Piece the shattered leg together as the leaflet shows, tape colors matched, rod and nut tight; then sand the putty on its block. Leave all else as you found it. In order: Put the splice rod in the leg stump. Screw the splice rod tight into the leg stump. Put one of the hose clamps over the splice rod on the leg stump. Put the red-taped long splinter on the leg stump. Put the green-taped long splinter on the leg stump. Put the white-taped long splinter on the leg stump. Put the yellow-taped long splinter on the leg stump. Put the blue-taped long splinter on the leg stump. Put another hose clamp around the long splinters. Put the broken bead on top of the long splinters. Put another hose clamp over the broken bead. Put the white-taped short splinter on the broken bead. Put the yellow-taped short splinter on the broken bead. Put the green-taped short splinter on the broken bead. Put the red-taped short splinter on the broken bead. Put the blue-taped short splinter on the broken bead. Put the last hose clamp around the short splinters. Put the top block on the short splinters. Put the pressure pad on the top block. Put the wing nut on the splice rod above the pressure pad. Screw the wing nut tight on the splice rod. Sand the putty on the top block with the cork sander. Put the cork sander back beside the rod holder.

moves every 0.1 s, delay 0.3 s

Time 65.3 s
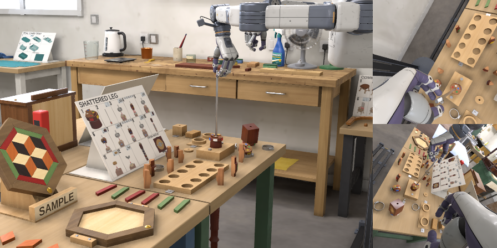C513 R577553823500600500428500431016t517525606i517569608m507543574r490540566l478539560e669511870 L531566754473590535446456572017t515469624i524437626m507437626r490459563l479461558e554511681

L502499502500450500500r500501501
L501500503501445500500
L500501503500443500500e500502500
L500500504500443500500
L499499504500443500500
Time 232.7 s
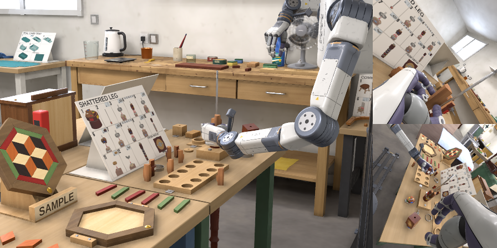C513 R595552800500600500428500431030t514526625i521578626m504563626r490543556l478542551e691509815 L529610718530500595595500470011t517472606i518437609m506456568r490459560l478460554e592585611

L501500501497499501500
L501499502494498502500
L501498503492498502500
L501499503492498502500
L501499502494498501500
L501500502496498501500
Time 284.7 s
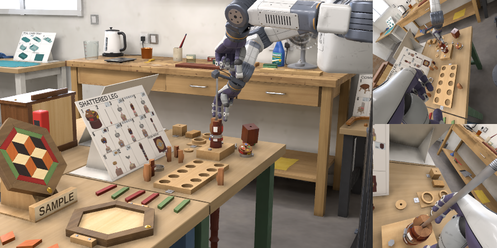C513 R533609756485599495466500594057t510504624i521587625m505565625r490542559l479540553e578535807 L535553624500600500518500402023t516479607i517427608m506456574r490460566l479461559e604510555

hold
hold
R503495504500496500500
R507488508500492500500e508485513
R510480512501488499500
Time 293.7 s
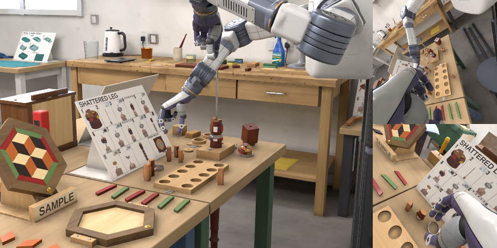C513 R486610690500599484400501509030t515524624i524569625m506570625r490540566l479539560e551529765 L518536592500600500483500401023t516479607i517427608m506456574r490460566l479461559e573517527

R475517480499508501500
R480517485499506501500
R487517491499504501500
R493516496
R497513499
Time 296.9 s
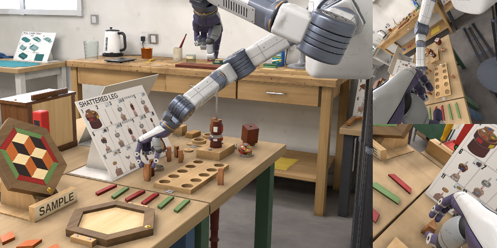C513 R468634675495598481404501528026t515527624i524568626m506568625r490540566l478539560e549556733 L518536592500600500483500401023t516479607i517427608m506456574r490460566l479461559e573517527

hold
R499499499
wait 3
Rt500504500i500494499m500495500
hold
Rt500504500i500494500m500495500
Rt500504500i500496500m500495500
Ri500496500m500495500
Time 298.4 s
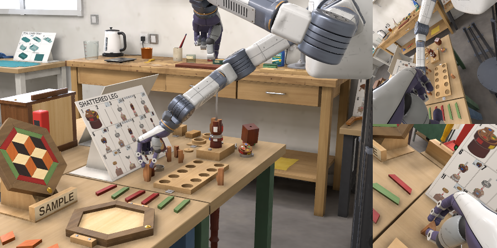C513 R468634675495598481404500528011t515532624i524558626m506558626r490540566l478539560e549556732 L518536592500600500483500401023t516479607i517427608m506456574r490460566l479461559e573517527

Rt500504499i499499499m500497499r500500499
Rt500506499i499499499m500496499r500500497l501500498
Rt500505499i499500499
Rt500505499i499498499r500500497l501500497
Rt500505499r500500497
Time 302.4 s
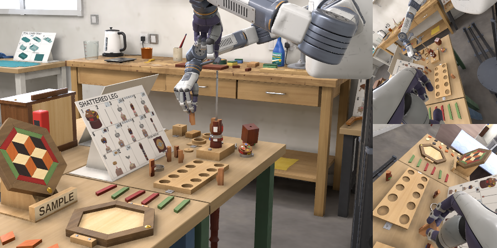C513 R508598738514599497450505414008t515533624i524554625m506557625r490543556l478541551e583528793 L518536592500600500483500401023t516479607i517427608m506456574r490460566l479461559e573517527

R512511518501488500500t499506498i500498499
R507517508501490500500t499505499m500496498
R507518503501493500500r500500501l501500501
R510513503r500499501
R513509504r500499501
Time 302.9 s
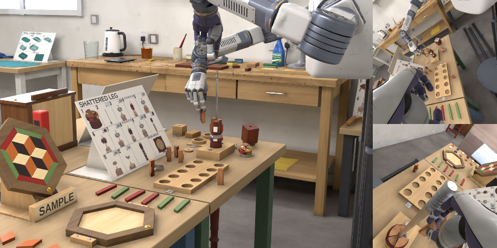C513 R516601750514599502470506405008t515533624i524554625m506557625r490543556l478541551e588527795 L518536592500600500483500401023t516479607i517427608m506456574r490460566l479461559e573516527

R513507504
R511505502
R508504502
R504502501
hold
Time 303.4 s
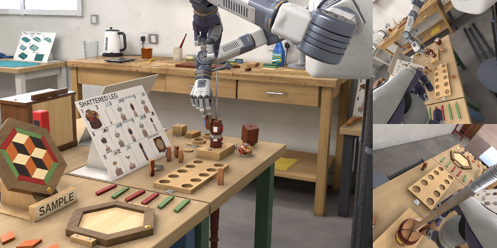C513 R522607751514599503474507404008t514533624i524553625m506558625r490542558l479541552e590529796 L518536592500600500483500401023t516479607i517427608m506456574r490460566l479461559e573516527

hold
R502499500499500500500
R504499501498501500500
R505499502
R504499501499500500500
R503500500
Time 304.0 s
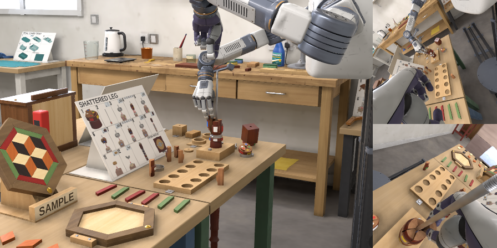C513 R524608752514599503474506404008t514533624i524553625m506558625r490542558l479541552e592529796 L518536592500600500483500401023t516479607i517427608m506456574r490460566l479461559e573516527

hold
R501501500
hold
hold
R500501501
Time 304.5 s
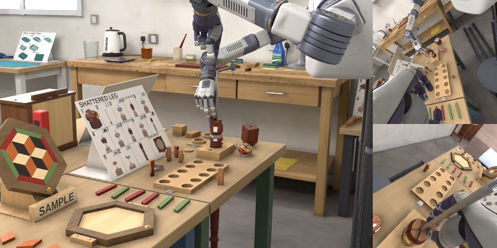C513 R526608752514599501473504404008t514533624i524553625m506558625r490542558l479541552e594529797 L518536592500600500483500401023t516479607i517427608m506456574r490460566l479461559e573516527

hold
R500500500
hold
Rt500505499i499499500r500500501l500499501
R501500500500500499500
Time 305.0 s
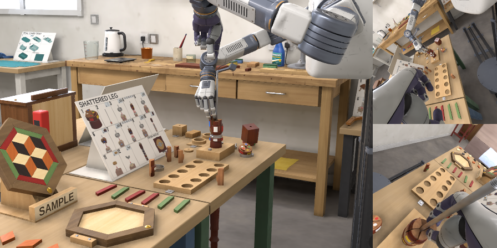C513 R526608752514599501473504404008t514533624i524553625m506558625r490542558l479541552e594529797 L518536592500600500483500401023t516479607i517427608m506456574r490460566l479461559e573516527

R502500500500500498500t500504499m501497499r500500502l500499502
R502500500
R502500501501500498500
R503500501
R502500500500500498500
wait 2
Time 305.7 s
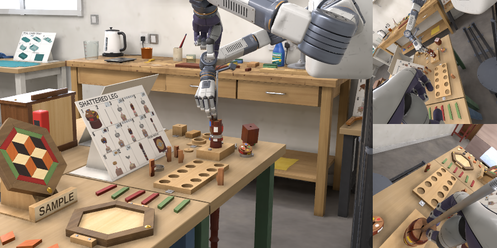C513 R527608752516599501473506404009t514532624i524554625m506558625r490542560l478540554e594529797 L518536592500600500483500401023t516479607i517427608m506456574r490460566l479461559e573516527

hold
hold
Rt500498500i500501500m500499500l501500500
Rt500495501m500499500
Ri500501500m500499500
Rt500495501i500501500m500500499
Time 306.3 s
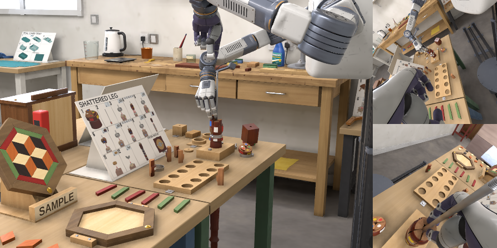C513 R527608752518598501474506404009t514532624i524554625m507558626r490542560l478540554e594529797 L518536592500600500483500401023t516479607i517427608m506456574r490460566l479461559e573516527

Rt499495500i500501500
Ri500501500
Rt499495500i500501500m500499500
Rt499495500i500501500m500499500
Rt499495500i500501500
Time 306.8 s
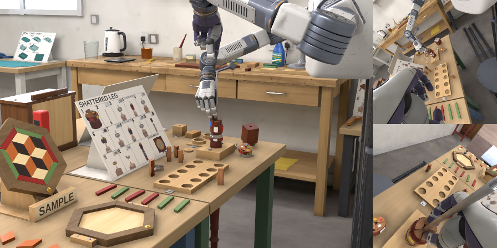C513 R527608752518598501474506404018t513525625i524556625m507559625r490542560l479540554e594529797 L518536592500600500483500401023t516479607i517427608m506456574r490460566l479461559e573516527

Rt499495500i500501500
Rt499495500i500501500
Rt499495500i500501500m500499500
Rt499495500i500501500m500499500
Rt498486499i500503500m500500499
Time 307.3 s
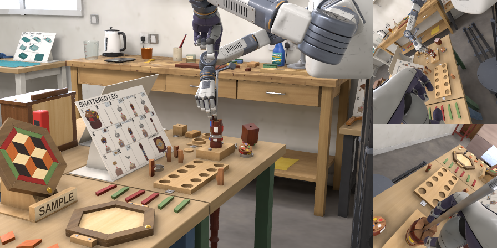C513 R527608752518598501474506404026t512517625i524558625m507559625r490542560l479540554e594529797 L518536592500600500483500401023t516479607i517427608m506456574r490460566l479461559e573516527

Ri500503500m500500499
Ri500503500m500499500
Ri500503500m500500501
Ri500504500
Ri501504500
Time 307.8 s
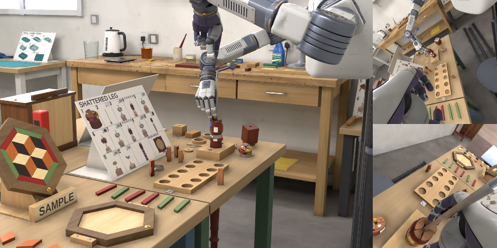C513 R527608752518598501474506404042t510503625i524561625m507560625r490542560l479540554e594529797 L518536592500600500483500401023t516479607i517427608m506456574r490460566l479461559e573516527

Ri501505500
Ri501505501
Ri501506501
Ri501506501
Ri501505500
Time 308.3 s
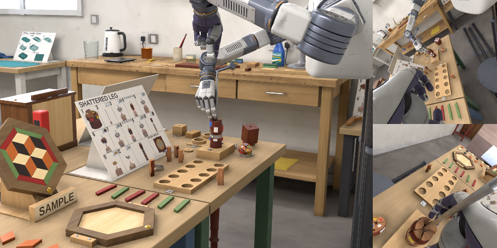C513 R527608752518598501474506404047t509501624i525567625m507560626r490542560l479540554e594529797 L518536592500600500483500401023t516479607i517427608m506456574r490460566l479461559e573516527

Ri501504500
R500502500i501504500
R500504500i501505500
R500505500i500505500
R500504500i500504500
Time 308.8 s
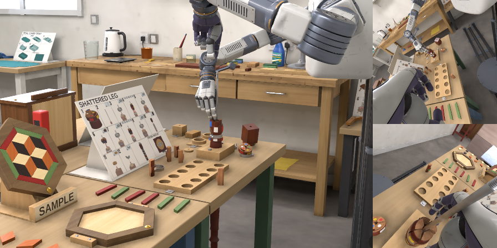C513 R527608752518598501474506404051t509501624i526575626m507560626r490542560l479540554e594529797 L518536592500600500483500401023t516479607i517427608m506456574r490460566l479461559e573516527

R500503500
R500504500
R500504501
R500504501
R500504500
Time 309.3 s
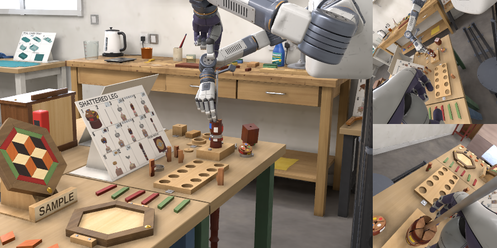C513 R527610752518598501473506404055t509501624i527581626m507560626r490542560l479540554e593530796 L518536592500600500483500401023t516479607i517427608m506456574r490460566l479461559e573516527

R500504500
R501504500
R501504500t500501500i499501500
hold
hold
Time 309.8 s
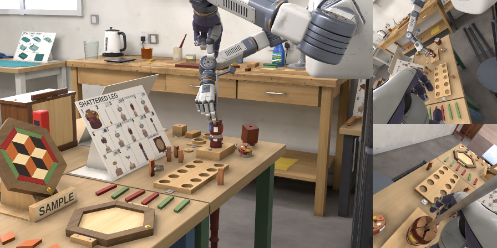C513 R527612753518598501474506404054t509501624i527581626m507560626r490542560l479540554e593531796 L518536592500600500483500401023t516479607i517427608m506456574r490460566l479461559e573516527

hold
Rm501504500
hold
hold
Rm500504500
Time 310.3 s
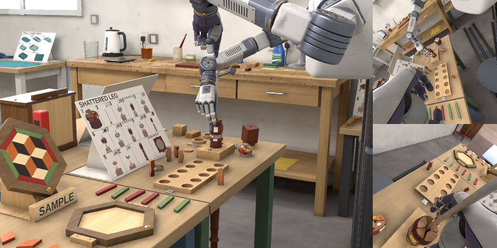C513 R527613752518598501474506404054t510502624i526582626m507559626r490542560l479540554e593531796 L518536592500600500483500401023t516479607i517427608m506456574r490460566l479461559e573516527

Rm500504499
Rm500504500
Ri498500499m498502500
Ri497501499
hold
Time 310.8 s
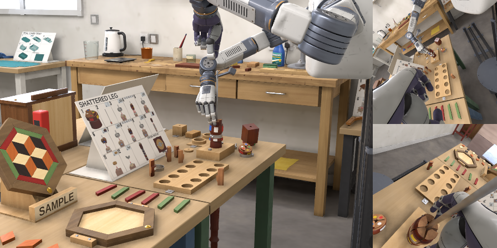C513 R527613753518598501474506404057t510502624i526582626m507566625r490542560l479540554e593531796 L518536592500600500483500401023t516479607i517427608m506456574r490460566l479461559e573516527

Ri498501500m498500500
Ri498500500
hold
Rt501500500
R499499500
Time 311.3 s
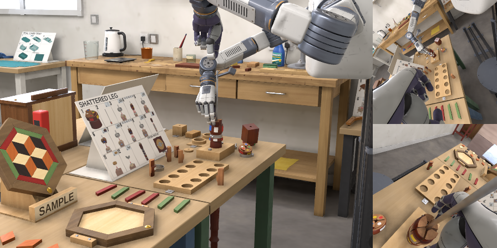C513 R527613753518598501474506404058t509502624i522583626m505567625r490542560l479540554e593531796 L518536592500600500483500401023t516479607i517427608m506456574r490460566l479461559e573516527

R499498500
R499497499
R499495499
R499492500
R500490501
R500491501
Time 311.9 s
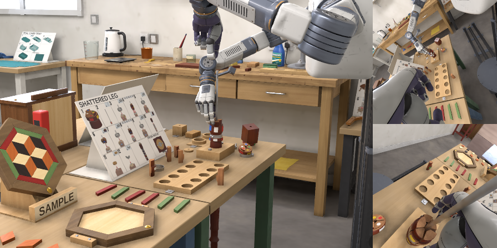C513 R527612752518598501474506404058t510502624i521583626m504567625r490542560l479540554e593531796 L518536592500600500483500401023t516479607i517427608m506456574r490460566l479461559e573516527

R500492500
R500494500
hold
hold
hold
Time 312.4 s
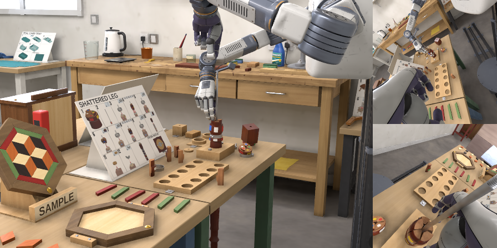C513 R527608753518598501474506404058t510502624i521583626m504567625r490542560l479540554e593530797 L518536592500600500483500401023t516479607i517427608m506456574r490460566l479461559e573516527

R495494498500501501500e496495500
R490487497500503501500
R488478496500504501500
R490471497500504501500
R493459499500506502500
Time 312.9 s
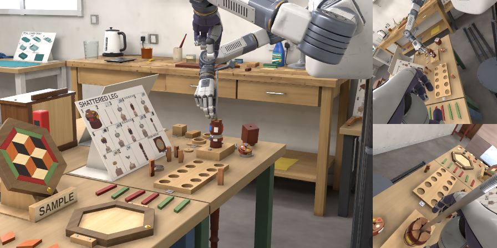C513 R525606752517598501472506404058t510502624i521583626m504567625r490542560l479540554e593529797 L518536592500600500483500401023t516479607i517427608m506456574r490460566l479461559e573516527

R498449500500507502500
R501444501500507503500
R502442500500508503500
R503443501500508502500
R506444502500508502500
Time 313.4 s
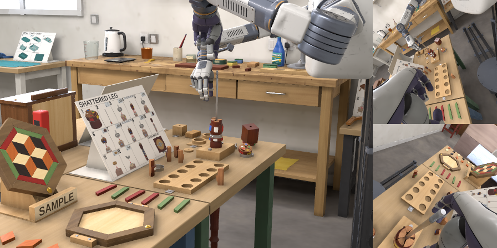C513 R522586751514599499463505407058t510502624i521583626m504567625r490542560l479540554e596523799 L518536592500600500483500401023t516479607i517427608m506456574r490460566l479461559e573516527

R518451505501509503500
R532458509501510503500
R546473513500510503500
R553486515500509503500
R555496516500508502500e570487494
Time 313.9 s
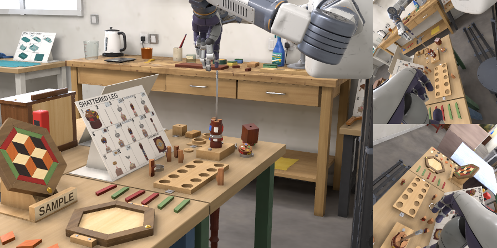C513 R527558753509600499449504414058t510502624i521583626m504567625r490542560l479540554e607514802 L517537592500600500483500401023t516479607i517427608m506456574r490460566l479461559e573516527

R554499516500507502500e570491487
R552500515501507502500e568491480
R549500514501507501500e563491476
R543501512501506501500e553494475 Le500500500
R537500511500505501500
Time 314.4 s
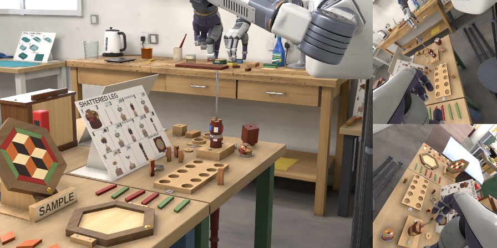C513 R556552761502600499435501424058t510502624i521583626m504567625r490542560l479540554e648506798 L518536592500600500483500401023t516479607i517427608m506456574r490460566l479461559e573517527

R530500509500504501500
R524501507500503500500
R518500505500502500500
R512500504500501500500
R506500502500501500500
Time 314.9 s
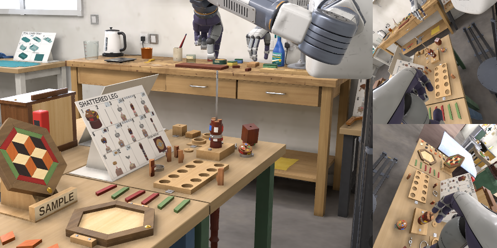C513 R574552766500600500429500430058t510502624i521583626m504567625r490542560l479540554e668504787 L518536592500600500483500401023t516479607i517427608m506456574r490460566l479461559e573517527

hold
hold
hold
B501504500
B505514500
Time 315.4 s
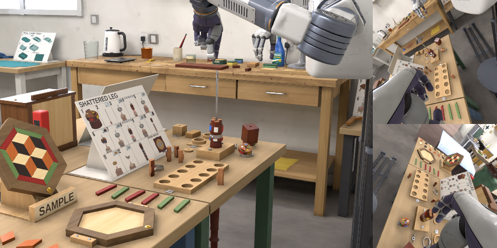C513 R578552768500600500427500431058t510502624i521583626m504567625r490542560l479540554e674504782 L518536592500600500483500401023t516479607i517427608m506456574r490460566l479461559e573517527

B510528500
B515541500
B518549500
B518552500
B518549500
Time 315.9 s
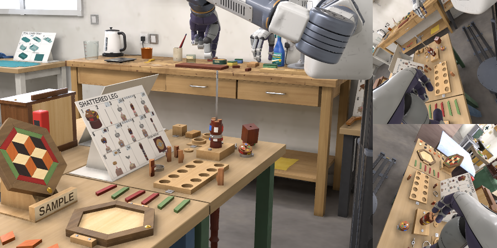C513 R575553761500600499427499431058t510502624i521583626m504567625r490542560l479540554e671504777 L515536586500600499483499401023t516479607i517427608m506456574r490460566l479461559e570517521

B515540500
R502502505 B510529500
B505514500
B501502494
B499498481
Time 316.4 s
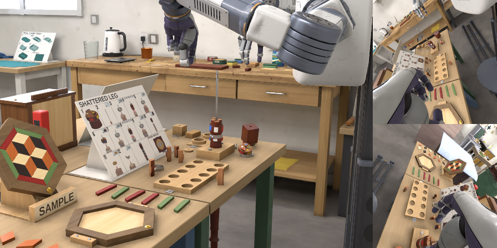C513 R560552735500600500427500431058t510502624i521583626m504567625r490542560l479540554e658504752 L500537559500600500483500401023t516479607i517427608m506456574r490460566l479461559e557517497

B499499464
B500500450
B501500440
B500501435
B500501436
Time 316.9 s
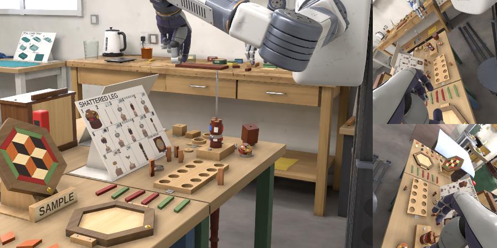C513 R569553738500600500422500437058t510502624i521583626m504567625r490542560l479540554e664504746 L496536568500600500476500403023t516479607i517427608m506456574r490460566l479461559e548517497

B501500442
B500500453
B499500466
B500500484
hold
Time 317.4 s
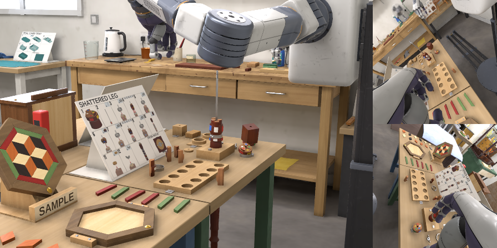C513 R596553745500600500410500457058t510502624i521583626m504567625r490542560l479540554e690504730 L485536596500600500454500411023t516479607i517427608m506456574r490460566l479461559e519517515

hold
hold
hold
hold
Ri500502500m500499499
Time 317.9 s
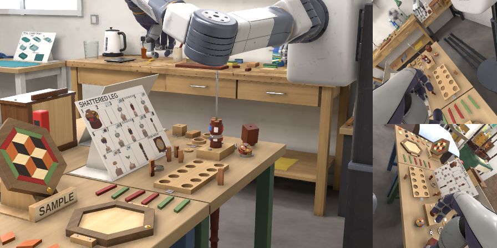C513 R601552745500600500408500461058t510502624i521583626m504567625r490542560l479540554e696504725 L483537601500600500450500413023t516479607i517427608m506456574r490460566l479461559e513517521

Rt501496500i498509501m501489492
Rt503491500i496515501m501481475r500500502l500500501
Rt504488499i495515499m502479458r500500503l500500502
Rt504490498i498512497m500489463r500501503
Rt502495499i498507498r500500502l500500502
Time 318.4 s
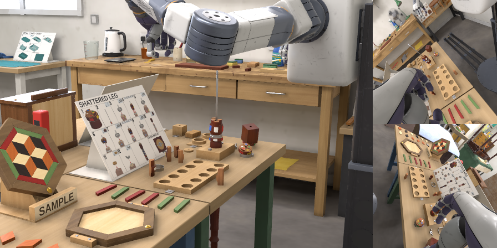C513 R601553745500600500408500461060t511500624i520589626m505560619r490542560l479540554e696504725 L483536601500600500450500413023t516479607i517427608m506456574r490460566l479461559e513517521

Ri499507498m501499493r500500502
Rt500499500m501500496l500500502
Rr500499501
R498500499500499500500t500504501i499495501r500498502l500499502 L500502500
R492499496500495500500 L500508500
